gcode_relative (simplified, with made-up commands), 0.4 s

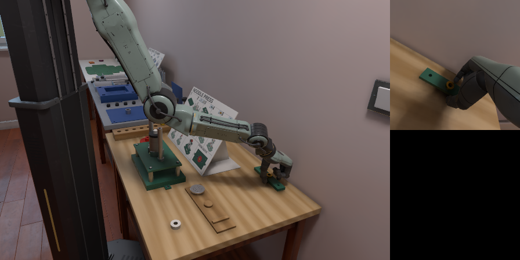R 654 169 781, -3 9 -100, 87 49 2, 29, tips 19 22 149, 20 90 150, 8 52 89, -13 48 80. Base. Camera 470 -803 1397, -13 91 -40, 99 15 3

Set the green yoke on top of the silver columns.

G91 G1 X-5.9 Y10.3 Z-1.2 A-4.5 B-1.5 C0.0 S29.5
